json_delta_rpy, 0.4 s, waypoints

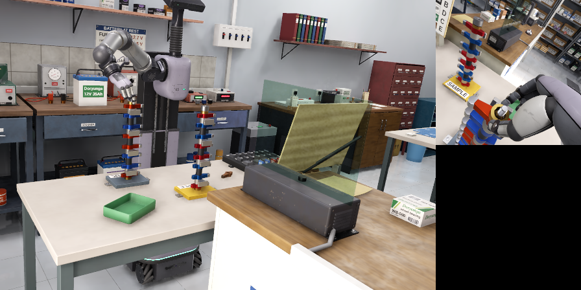R 536 -453 329, -1 38 -93, 100 3 0, 16, tips 13 17 105, 13 54 106, 6 37 57, -8 35 51. Base. Camera 1915 -1070 586, -77 58 -26, 58 81 10

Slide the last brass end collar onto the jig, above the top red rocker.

{"arm": {"position": {"x": 1.0, "y": -0.4, "z": 17.6}, "grip": 0.34, "thumb": {"thumb_x": 0.0, "thumb_y": -8.4, "thumb_z": 0.0}, "index": {"index_x": 0.1, "index_y": 12.5, "index_z": 0.1}, "middle": {"middle_x": 0.0, "middle_y": 0.0, "middle_z": 1.0}, "ring": {"ring_x": 0.0, "ring_y": 0.0, "ring_z": 1.0}}}
